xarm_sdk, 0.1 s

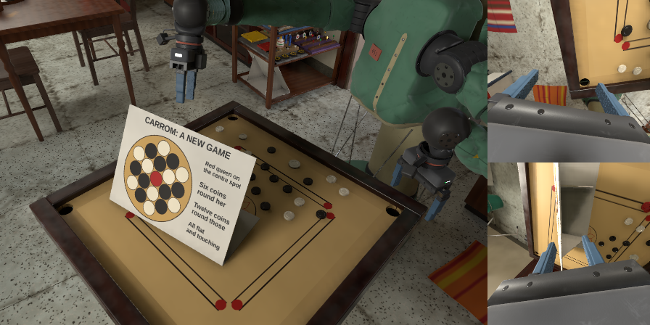R 901 109 327, 23 28 -93, -60 -72 -36, 50. L 462 527 185, 0 0 -100, 0 -100 0, 110. Base. Camera 1083 918 819, -30 -69 -66, -92 38 2
right.set_servo_cartesian([900.8, 109.2, 326.6, -158.8, 0.0, -39.8])
right.set_gripper_position(384)
left.set_servo_cartesian([461.8, 527.3, 185.1, 180.0, 0.1, 0.0])
left.set_gripper_position(850)
base.move(0.0, 0.0, 0.0)

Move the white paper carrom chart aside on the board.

right.set_servo_cartesian([943.7, 121.3, 335.4, -153.9, -0.1, -47.8])
left.set_servo_cartesian([461.7, 527.4, 185.0, 180.0, 0.1, 0.0])
base.move(0.0, 0.1, 0.0)
